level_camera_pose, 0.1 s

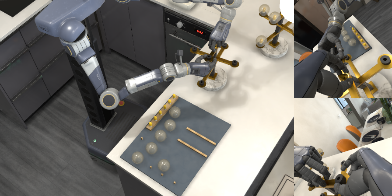R 204 1360 1227, 54 25 81, 83 0 -55, 20, tips 15 22 125, 15 69 125, 6 44 75, -10 41 66, -22 40 59. L 234 1352 1296, 0 100 -1, 57 1 82, 13, tips 24 -34 123, 24 -62 125, 5 -62 124, -10 -43 56, -22 -42 51. Base. Camera 1614, -6 80 59, 100 8 0
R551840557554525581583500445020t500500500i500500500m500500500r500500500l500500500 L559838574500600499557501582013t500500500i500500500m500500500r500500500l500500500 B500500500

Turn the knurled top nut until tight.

R551840556554525580583500444005t500512498 L558838574500600500556500583000t484473486i498516494m501511495r499500500
